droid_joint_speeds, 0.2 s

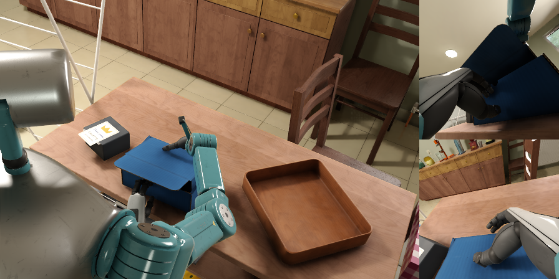R joints 59 8 -48 57 49 -47 71, 661 14 863, 0 80 -60, 90 -26 -35, 63, tips 16 6 124, 21 84 125, 4 84 125. L joints 31 -9 -81 48 -81 -99 136, 491 7 809, 94 16 -31, -23 -39 -89, 32, tips 15 -23 125, 21 -70 125, 4 -71 125. Torso joints 291. Base. Camera -259 -454 1778, 71 27 -65, 42 -90 9

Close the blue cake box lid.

[0.00, 0.02, -0.06, 0.02, -0.04, 0.06, 0.03, 0.31, -0.004, 0.005, 0.002, 0.000, 0.000, 0.000, 0.000, 0.000, 0.000, 0.00, 0.00, 0.00, -0.01, 0.00, 0.00, 0.01, 0.65, 0.000, 0.000, 0.000, 0.000, 0.000, 0.000, 0.000, 0.000, 0.000, 0.001, 0.000, 0.000, 0.00]
